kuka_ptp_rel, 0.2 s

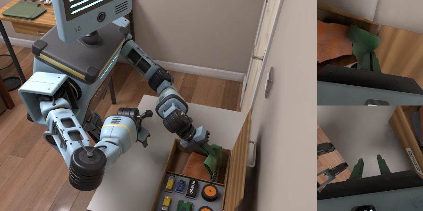R joints 118 47 -113 142 70 -62 27, 320 -130 116, 8 25 -97, 94 -33 0, 40. L joints 83 -14 -66 65 6 -83 157, 620 -130 147, 73 0 -69, 69 1 73, 4. Torso joints 437. Base. Camera 642 -878 1096, -22 69 -69, 96 29 -2

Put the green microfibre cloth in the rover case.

L: PTP_REL {A1 -0.92, A2 0.30, A3 -0.04, A4 1.06, A5 0.04, A6 -0.45, A7 0.11}
L: GRIP(0.0)
